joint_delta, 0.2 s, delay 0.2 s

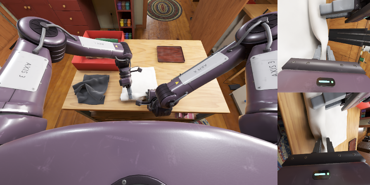R joints 97 21 -134 131 -42 -63 90, 372 -55 46, 66 20 -72, 74 -1 67, 17. L joints 93 11 -128 75 -63 59 66, 364 48 47, -69 -20 -69, -71 0 71, 18. Torso joints 709. Base. Head 0 63. Camera 98 0 603, 46 0 -89, 0 -100 0

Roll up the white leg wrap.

R502502500501503506498500 L504504503504500494501553 B500500500
